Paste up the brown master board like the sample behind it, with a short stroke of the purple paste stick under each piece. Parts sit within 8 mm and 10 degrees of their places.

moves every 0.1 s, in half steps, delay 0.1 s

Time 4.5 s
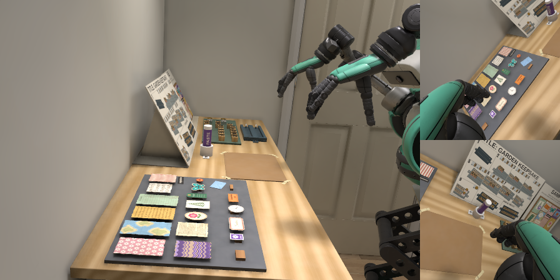C517 R577549551501600500407501536096t515488623i521606624m504606625r487607622l472604602e644525611 L572541440500600501593500464096t515512623i521394624m504394625r487393622l472396602e633559395

hold
R500502500 L500502500
Re504492502 Le514490495
Re507484502 Le527480491
Re510476502 Le532474490
R503500500e508480503 L503500500e530476491
Re507482502 L501498501e523480493
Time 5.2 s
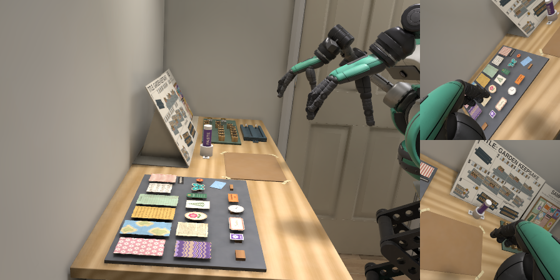C517 R577549551501600500407501536096t515488623i521606624m504606625r487607622l472604602e646521612 L572541440501600501593500464096t515512623i521394624m504394625r487393622l472396602e639554393

Le511488498
hold
hold
hold
hold
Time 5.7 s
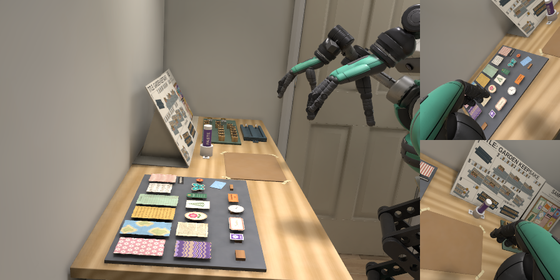C517 R577550551501600500407501536096t515488623i521606624m504606625r487607622l472604602e646520612 L572542440501600501593499464096t515512623i521394624m504394625r487393622l472396602e640553392

L501498499
B503505499
R500498500 B511515497
B520527494
B527537492
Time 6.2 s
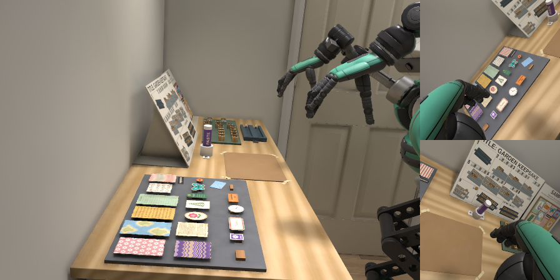C517 R574549550500600500407500536096t515488623i521606624m504606625r487607622l472604602e641520608 L569540438500600500593500463096t515512623i521394624m504394625r487393622l472396602e633553389

B531543491
B532543491
B529539491
B523531493
B514519496
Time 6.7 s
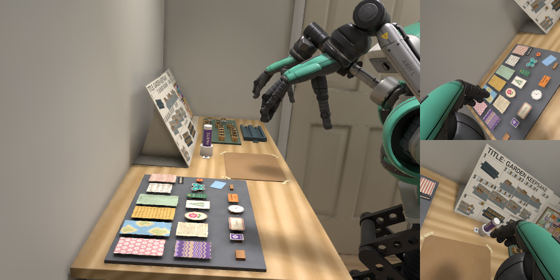C517 R551549538501600500408501539096t515488623i521606624m504606625r487607622l472604602e622520596 L542542427501600501592500460096t515512623i521394624m504394625r487393622l472396602e607553377

hold
hold
hold
hold
hold
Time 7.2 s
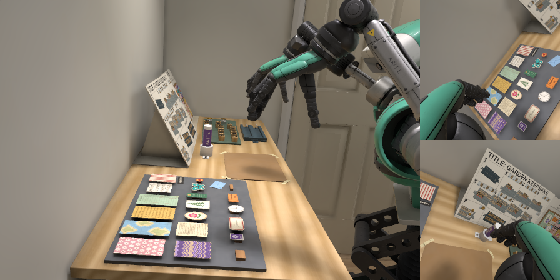C517 R550549537500600500408500540096t515488623i521606624m504606625r487607622l472604602e620520595 L540541426500600500592500460096t515512623i521394624m504394625r487393622l472396602e605553376

hold
hold
hold
hold
hold
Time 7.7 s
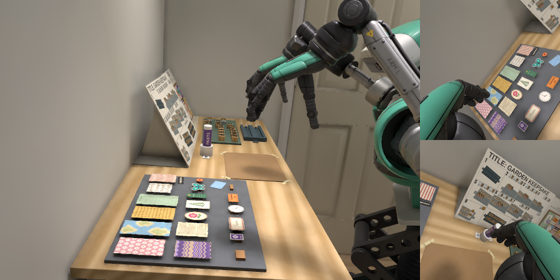C517 R549549537501600500408500540096t515488623i521606624m504606625r487607622l472604602e620520595 L539541426500600501592500460096t515512623i521394624m504394625r487393622l472396602e605553376

hold
Ri501500500r500495501
Rm501500500r500472499l501485506
Ri502500500m502500500r501440477l505454502
Rr502441452l507437478
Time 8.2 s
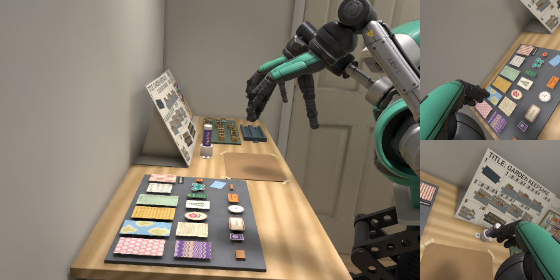C517 R549549537501600500408501540096t515488623i522605624m504606625r487588622l472595606e620520595 L539541426501600501592500460096t515512623i521394624m504394625r487393622l472396602e605553376

Rr505466447l506453454
Rr503492468l504481457
Rr500500492l500500479
Rr500500498l501500496
Rr499500498l501500497
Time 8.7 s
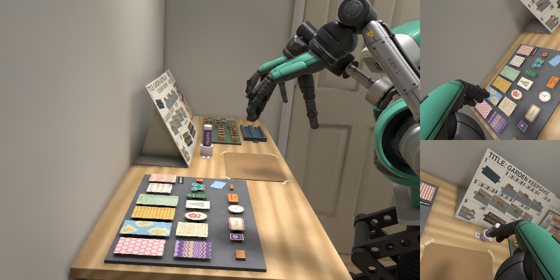C517 R549549537501600500408501540096t515488623i523606624m506606625r491540568l478539562e620520595 L539542426501600501592500460096t515512623i521394624m504394625r487393622l472396602e605553376

hold
Rl500500498 L500500500
L499502501501500499500
L500504503
Rl500501500 L498506504501498499500e493508501
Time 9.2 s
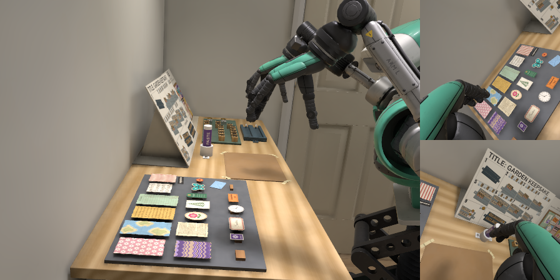C517 R549549537501600500408501540096t515488623i523606624m506606625r490540566l479538560e620520595 L539542426501600501592499460096t515512623i521394624m504394625r487393622l472396602e605553376

L498506504504498499500e491510502
L497506506e491508502
L495506507504498499500e493508501
L497508508503498497500e490510501
L495510510503498497500e490510501
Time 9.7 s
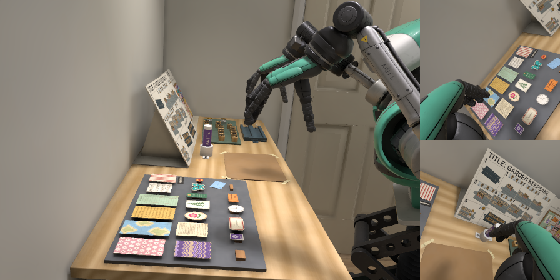C517 R549549537501600500408501540096t515488623i523606624m506606625r490540566l478539560e620520595 L538544428503600504592499462096t515512623i521394624m504394625r487393622l472396602e603556376

Re500500500 L495510513504498499500e488512505
L494508514506500497500e488510505
Re500498500 L495508515504500496500e486510505
L494512517504498496500e483510508
L493508520e487510506
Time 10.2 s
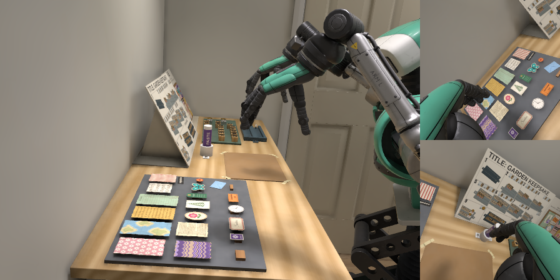C517 R549549537501600500408500540096t515488623i523606624m506606625r490540566l478539560e620520595 L537546432505600508593498462096t515512623i521394624m504394625r487393622l472396602e600558377

L495510521503500497500e483510508
L495506524503500497500e484504506
L495510524503498497500e481506509
L493506525e481506509
L495504527501500499500e477506510
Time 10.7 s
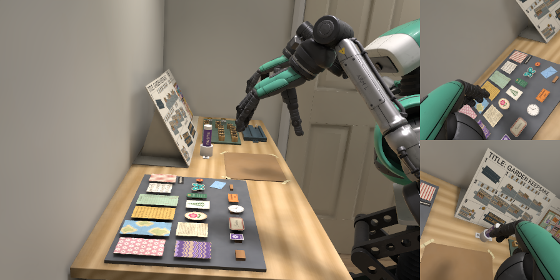C517 R549549537501600500408501540096t515488623i523606624m506606625r490540566l478539560e620520595 L535549438508599511593497464096t515512623i521394624m504394625r487393622l472396602e596560379

L497504527e481500509
L496506525500498497500e481498509
L496502525e481496509
L497504527499496499500e483496508
L497500527497496500500e483492508
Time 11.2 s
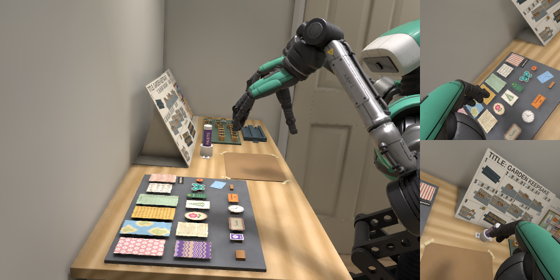C517 R549549537501600500408501540096t515488623i523606624m506606625r490540566l478539560e620520595 L534551445509599510594495465096t515512623i521394624m504394625r487393622l472396602e589559382

L497500524497496503500e483496508
L498502521499496501500e484494509
L496500520497496500500e485490508
L499496517496496501500e485488508
L501500516496494501500e490492504
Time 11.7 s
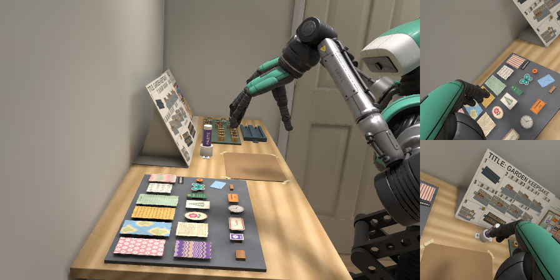C517 R549549537501600500408500540096t515488623i523606624m506606625r490540566l478539560e620520595 L533551451508599508595494468096t515512623i521394624m504394625r487393622l472396602e586557384

L498500515497494503500e491488505
L498498513497492503500e493488504
L498500510497492503500e494490503
L498500507496492504500e496488501
L498500504494492503500e494486503
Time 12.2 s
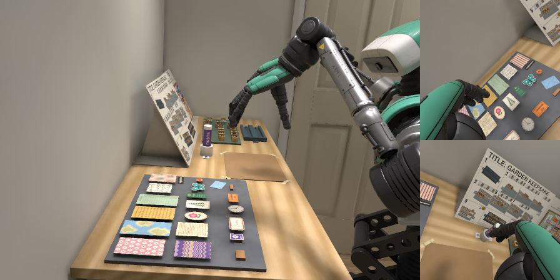C517 R549549537501600500408501540096t515488623i523606624m506606625r490540566l478539560e620520595 L532551454506600504597496476096t515512623i521394624m504394625r487393622l472396602e584553385

L497498503496492501500e496486501
L499498501497490503500e499486499
L499500499497490503500e503488497
L497500497497492503500
L497500497500492503500e503492497
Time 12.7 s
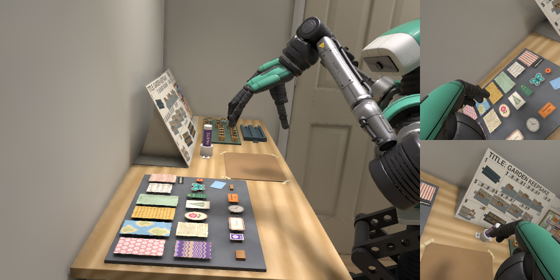C517 R549549537501600500408500540096t515488623i523606624m506606625r490540566l478539560e621520595 L532551454503600501599497484096t515512623i521394624m504394625r487393622l472396602e583550385

Re501500499 L497502497499490501500e507490496
L499500496499490501500
L499500496500492503500
L499502496500494503500e503498497
Re501500499 L499500496499494501500e506492497
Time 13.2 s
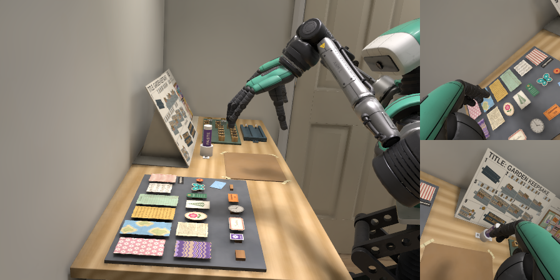C517 R549549537501600500408501540096t515488623i523606624m506606625r490540566l478539560e621520595 L531552453501600501600499492096t515512623i521394624m504394625r487393622l472396602e584549385

L499500496499494501500
L499498496500494503500
L499502496500494500500
L499500496500494500500
hold
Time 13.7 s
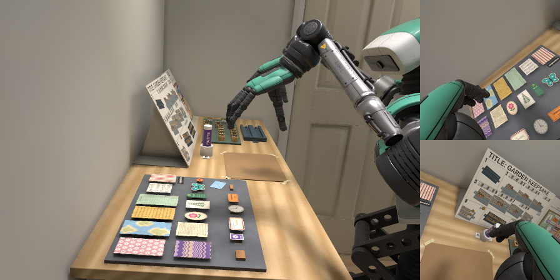C517 R549549537501600500408501540096t515488623i523606624m506606625r490540566l478539560e621520595 L530552451501600500600499497096t515512623i521394624m504394625r487393622l472396602e585548384

L499500499499498501500
hold
L501500499501498501500
L501500499
hold
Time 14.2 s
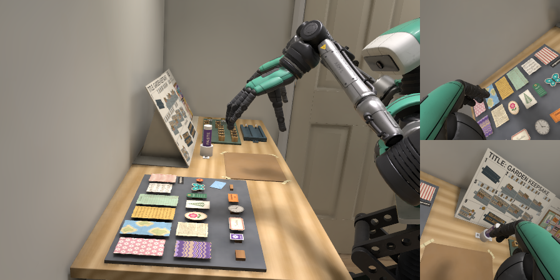C517 R549549537501600500408501540096t515488623i523606624m506606625r490540566l478539560e621520595 L530552451500600500600500499096t515512623i521394624m504394625r487393622l472396602e585548384

hold
R497502506t500503501i501494501m500497500
R491506511t500509501i501488501m500491500
R481510520t500512501i500486501m500488500
R473512530500496500500t500512500i500488500m500488500
R464518541500490500500t500511500i500489500m500488500
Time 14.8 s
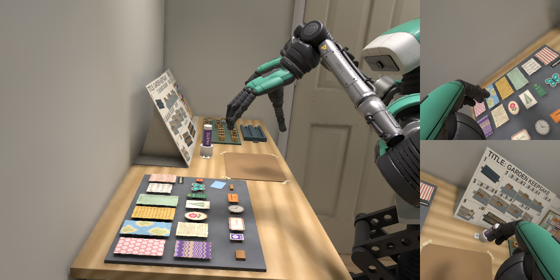C517 R547551539501600500408501540085t515496624i524594626m506598625r490540566l478539560e621521596 L530552451500600500600500499096t515512623i521394624m504394625r487393622l472396602e586548384

R457524550499486501500t500512500i500496500m500488500
R448530558499480501500t500507500i500495500m500495500
R440532568501472501500t500505500m500495500
R437534571501470501500t500508500i500495500r500501499l501500499
R437534571500470503500t500501500i500499500r500501500l501500500
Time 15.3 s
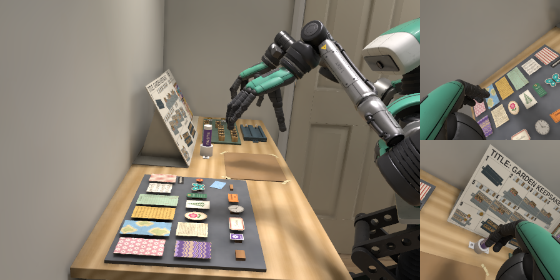C517 R532558555501600501402501521058t515511624i524583626m506584625r490540566l478539560e622531602 L530552451500600500600500499096t515512623i521394624m504394625r487393622l472396602e586548384

R442530564500474503500t500507500i500496500m500496500r500500499l500500499
R449526557500478503500t500497500i500501500m501500500r500500501l500499500
R457524548499484501500r501500500
R463520542499492501500r500500501
R469516534500496503500m500501500r500500499
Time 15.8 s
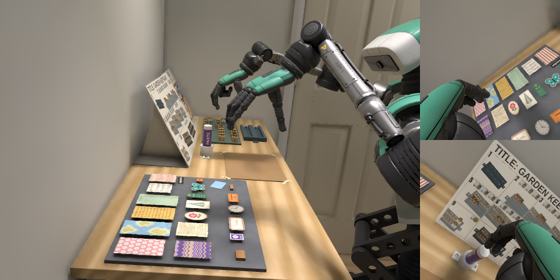C517 R519566571501600500400501501054t515512624i524582626m507582625r490540566l479539559e619538602 L530552451500600500600500499096t515512623i521394624m504394625r487393622l472396602e586548384

R476510527r499500500
R484508518
R490504509
R496502504l500501500
hold
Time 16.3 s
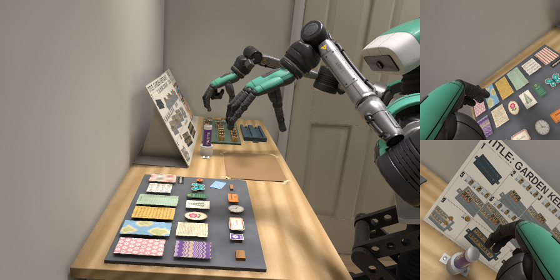C517 R513569576500600500400500500056t515511624i524582626m507582625r490540566l479539559e617539601 L530552451500600500600500499096t515512623i521394624m504394625r487393622l472396602e585548384

hold
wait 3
R501496499
hold
hold
hold
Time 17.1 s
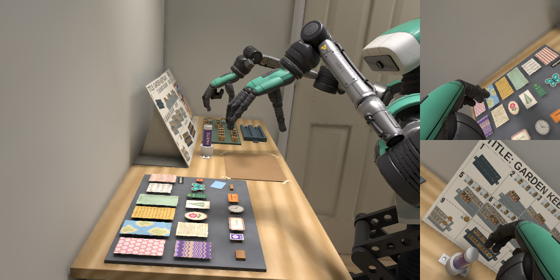C517 R513569576500600500400500500056t515511624i524582626m507582625r490540566l478539559e617539601 L530552451500600500600500499096t515512623i521394624m504394625r487393622l472396602e585548384

R496504501
R490508498
R480516496
R473524495
R469540493
R471552494
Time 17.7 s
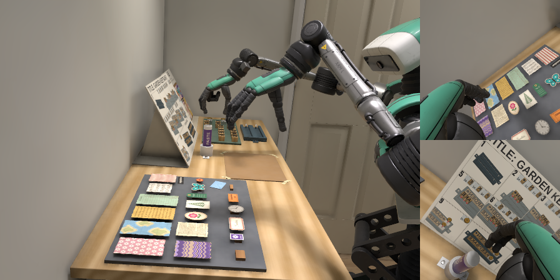C517 R509573576500600500400500500056t515511624i524582626m507582625r490540566l478539559e613541597 L530552451500600500600500499096t515512623i521394624m504394625r487393622l472396602e585548384

R478566496
R486574497
R494570500500502500500
R499562501
R500550500
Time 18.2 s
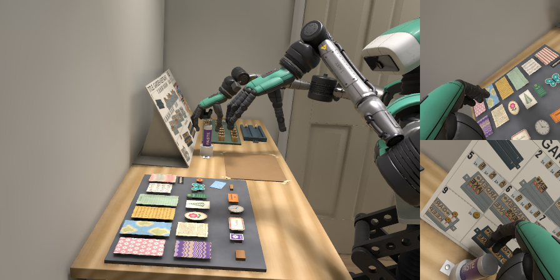C517 R504591575500600500400500501056t515511624i524582626m507582625r490540566l478539559e611549595 L530552451500600500600500499096t515512623i521394624m504394625r487393622l472396602e585548384

R500540500
R500526500
R501516499
R501506499
hold
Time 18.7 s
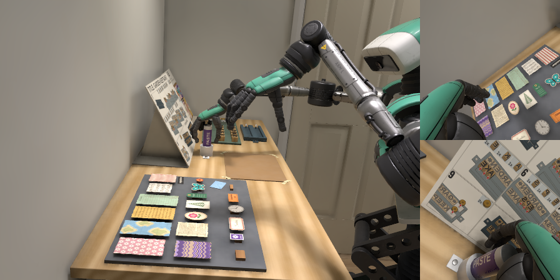C517 R504599575500600500400500501056t515511624i524582626m507582625r490540566l478539559e611552596 L530552451500600500600500499096t515512623i521394624m504394625r487393622l472396602e585548384

hold
Rt500503500i500497500m500497500
Rt500509500i500492500m500491500
Rt500512500i500488500m500488500
Rt500511500i500488500m500488500
Rt500510500i500494500m500495500
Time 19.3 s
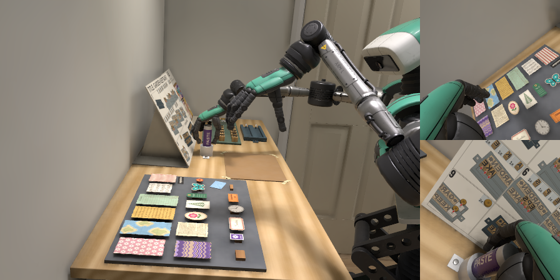C517 R504599575500600500400500501037t515520624i524572626m507572625r490540566l478539559e611552596 L530552451500600500600500499096t515512623i521394624m504394625r487393622l472396602e586548384

R500500500t500503500i500494500m500495500
Rt500499500i500499500m500499500
Rt501508498i499495499m500495499r500500499l501500499
Rt502519494i499491497m499492496r500500497l501500497
Rt502521494i499490497m499491496
